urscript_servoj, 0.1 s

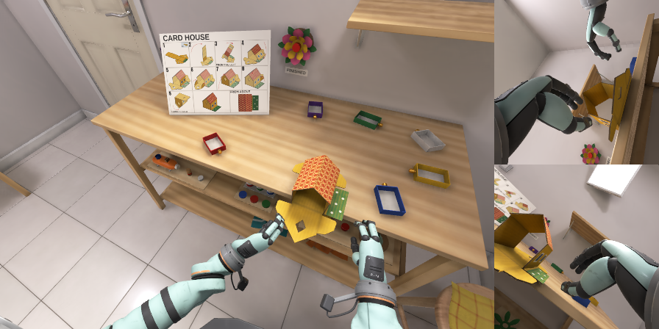R joints 21 44 -65 125 -40 -85 122, 428 -124 52, 80 11 -59, 59 -4 80, 26, tips 13 20 104, 18 58 106, 4 59 105. L joints -4 23 -33 109 2 28 -40, 408 64 41, 94 -27 -21, -1 59 -81, 26, tips 13 -20 104, 18 -58 105, 3 -59 105. Torso joints 209. Base. Camera 158 26 548, 61 24 -75, 31 -95 -5
servoj([0.3676, 0.7656, -1.1279, 2.1835, -0.6947, -1.4791, 2.1317]) # right
rq_move(173) # right
set_thumb([0.013, 0.020, 0.104]) # right
set_index([0.018, 0.058, 0.106]) # right
set_middle([0.004, 0.059, 0.105]) # right
servoj([-0.0680, 0.3936, -0.5842, 1.9035, 0.0349, 0.4804, -0.7062]) # left
rq_move(174) # left
set_thumb([0.013, -0.020, 0.104]) # left
set_index([0.018, -0.058, 0.105]) # left
set_middle([0.003, -0.059, 0.105]) # left
set_torso([0.209])
set_base([0.000, 0.000, 0.0000])

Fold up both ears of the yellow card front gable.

servoj([0.3336, 0.7184, -1.2122, 2.0656, -0.9588, -1.5358, 2.2576]) # right
set_thumb([0.013, 0.020, 0.105]) # right
servoj([-0.0583, 0.3690, -0.5882, 1.8037, 0.0395, 0.6723, -0.6909]) # left
rq_move(173) # left
set_index([0.017, -0.058, 0.105]) # left
set_base([0.000, 0.000, 0.0002])
